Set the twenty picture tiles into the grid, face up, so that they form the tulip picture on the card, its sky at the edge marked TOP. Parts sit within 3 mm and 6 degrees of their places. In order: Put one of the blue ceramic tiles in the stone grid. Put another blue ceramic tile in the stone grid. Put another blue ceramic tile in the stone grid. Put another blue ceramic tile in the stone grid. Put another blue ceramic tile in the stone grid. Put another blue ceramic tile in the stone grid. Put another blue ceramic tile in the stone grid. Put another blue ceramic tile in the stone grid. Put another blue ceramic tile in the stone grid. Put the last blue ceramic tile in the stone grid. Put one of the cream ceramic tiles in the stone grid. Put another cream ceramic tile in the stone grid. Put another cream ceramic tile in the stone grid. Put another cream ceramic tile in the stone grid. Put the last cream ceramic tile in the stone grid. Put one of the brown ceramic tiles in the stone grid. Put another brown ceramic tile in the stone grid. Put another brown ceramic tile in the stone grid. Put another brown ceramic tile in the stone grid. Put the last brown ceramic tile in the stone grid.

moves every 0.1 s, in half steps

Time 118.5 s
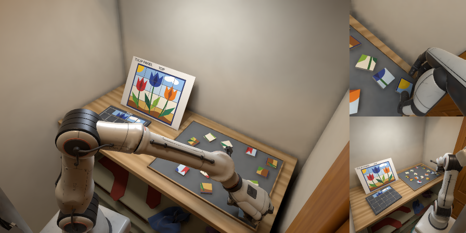C539 R577708368504599512593500464031t523531657i523602659m509562605r486557594l470555585e447603356

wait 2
R497502500
hold
R500502500
hold
R500504500
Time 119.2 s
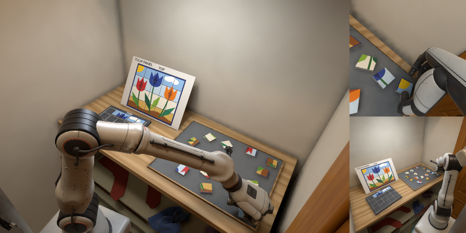C539 R577708368504599512593500464031t523531657i523602659m509562605r486557594l470555585e447603356

R503514503
R506524505500498500500
R505526504
R502522501
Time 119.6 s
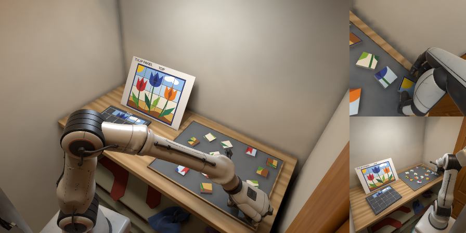C539 R578712369504599512594501465031t523531657i523602659m509562605r486557594l470555585e450604357

R500516500
R497510500
hold
R500502500
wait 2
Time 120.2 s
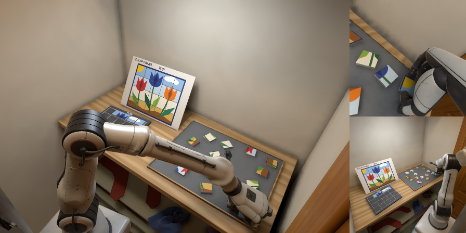C539 R578714369504599512594500465031t523531657i523602659m509562605r486557594l470555585e451604357

Rt501503498i501498498
Rt501505498i501496498
Ri501496498
Ri500497499
Ri500495500
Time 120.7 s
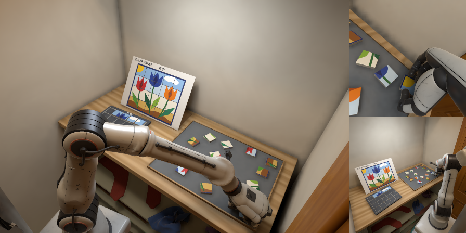C539 R578714369504599512594500465024t523535655i524597657m509562605r486557594l470555585e451604357

Rt501505500
Rt500501500i500499500
Rt500504498i500498498m500500498r500500498l500500498
Rt500506497i501495497m500499495r500500496l501500496
Rt501507498r500500496l501501496
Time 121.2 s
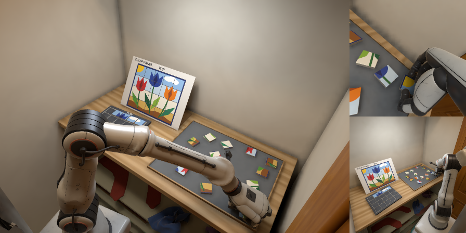C539 R578714369504599512594500465023t524535655i524598656m509562602r486557591l470556582e451604357

Ri501493498m500500495r500500496l501501496
R500492500m500500495r500500496l501501496
R496484502r500500496
R488476511500498500500t500507498m500500496r500501496l500501497
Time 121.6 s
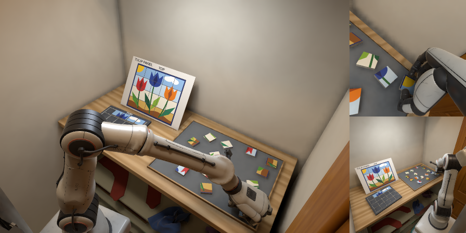C539 R577711369504599512594500465023t524535655i524597657m509562596r486557586l470557577e450604357

R478472521500494500500m500500496r500501496l500501497
R463470535500490500500
R446474549500486500500m500501496r499501497l500501497
R433484562500484500500
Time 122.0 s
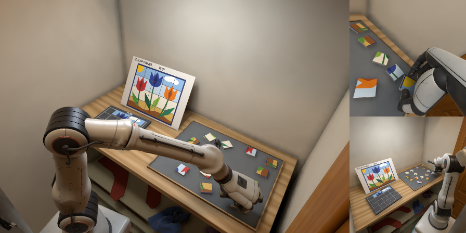C539 R570706376504599512596500471023t524535655i524597657m509562592r486558582l470558574e440602356

R424492572500480500500m500501497r499502498l500501498
R421498577500480503500
R419502576500480503500
R419504576503478503500m500501499r500502499
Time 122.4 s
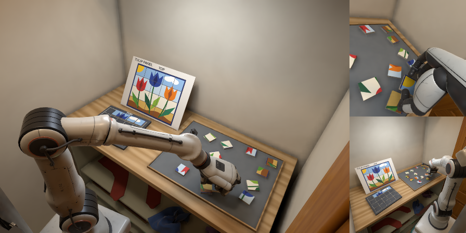C539 R551704394503599511599499487024t524535655i524597657m509563589r486559580l469559573e427601354

R419504576503478503500
R418502577502478504500
R418502577502478504500
R421504577502478504500
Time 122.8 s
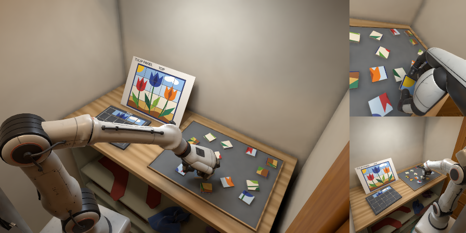C539 R533704410501599511600499503024t524535655i524597657m509564589r486561580l469559572e418602348

R421504577502480504500
R419502576503480503500
R419502576503478503500
R418504577502478504500
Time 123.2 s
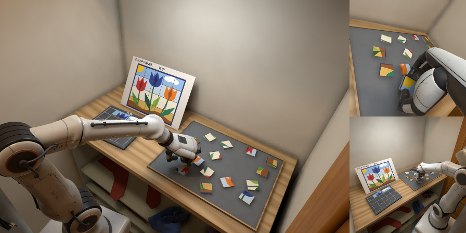C539 R515704427499599511598499518024t524535655i524597657m509564589r486561580l469559572e415603342

R419504579502478504500
R418504577502478504500
R419502576502478504500
R418502577502478504500
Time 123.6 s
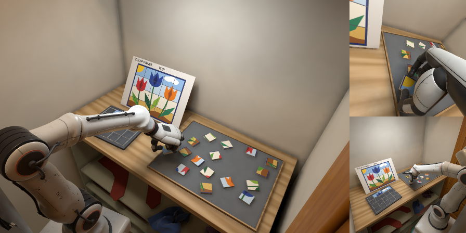C539 R497704443497599511594499534024t524535655i524597657m509564589r486561580l469559572e418603339

R419502579502480504500
R419504579503478503500
R419504576503478503500
R419502576502478504500
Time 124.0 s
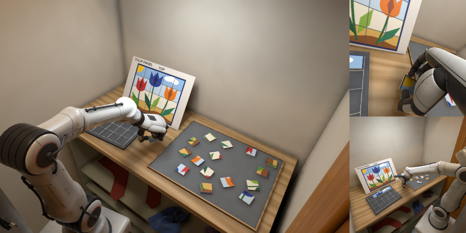C539 R479704460496599510588499548024t524535655i524597657m509564589r486561580l469559572e423602342

R418502577502478504500
R419502576500480503500
R421502577502480501500
R419502579503478503500
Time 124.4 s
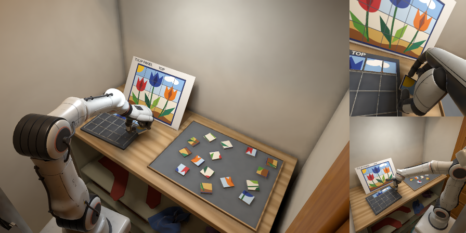C539 R461704476494599509580499561024t524535655i524597657m509564589r486561580l469559572e427601351

R419502576502478504500
R420500574502480504500
R421500577503480503500
R421502577503478503500
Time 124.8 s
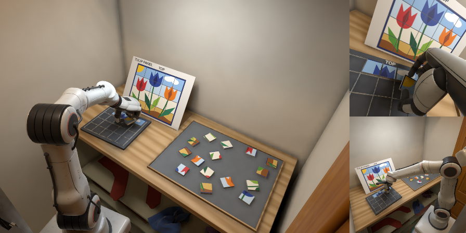C539 R444704493492599508569500572024t524535655i524597657m509564589r486561580l469559572e428602363

R419502576503478503500
R419502576503480503500
R422500576502480501500
R424502572502480501500
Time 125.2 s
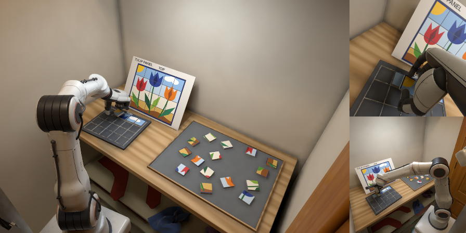C539 R426704509491599506557500582024t524535655i524597657m509564589r486561580l469559572e426604376

R431504565503482503500
R448508550503486503500
R460514539503490503500
R475516524503494503500
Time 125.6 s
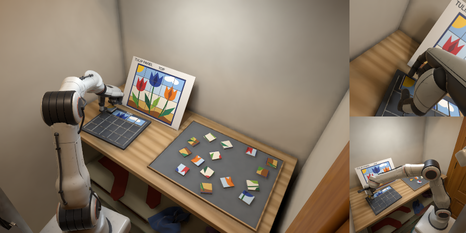C539 R416706518490599505550500587024t524535655i524597657m509564589r486561580l469559572e424608387

R486512514503496503500
R495506506
hold
hold
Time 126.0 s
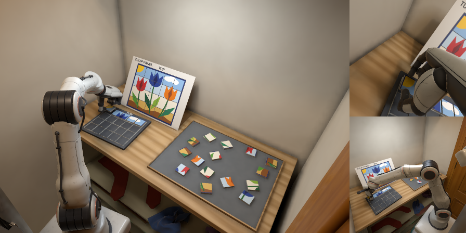C539 R414708520489599506548500588024t524535655i524597657m509564589r486561580l469559572e423608389

hold
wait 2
R501500498
R503500497
hold
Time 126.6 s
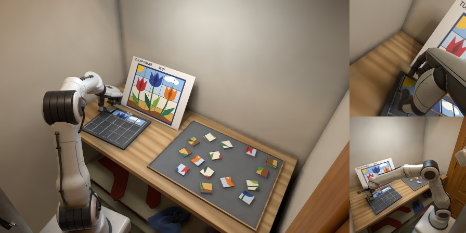C539 R414708520489599506548500588024t524535655i524597657m509564589r486561580l469559572e423608389

hold
hold
R501506498498498499500
R503512500498496499500
R503514500
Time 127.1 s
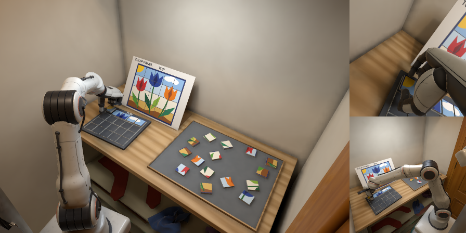C539 R414709520490599505547500588024t524535655i524597657m509564589r486561580l469559572e423608389

R501514498
R500512497
R500508497
hold
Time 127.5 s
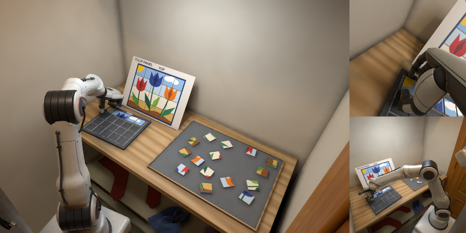C539 R414711520489599505547500588024t524535655i524597657m509564589r486561580l469559572e423609390

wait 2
Rt500503499i501497499
Rt501500500i500499500
Rt500499500i500501500
R501502498t500498500i500502500
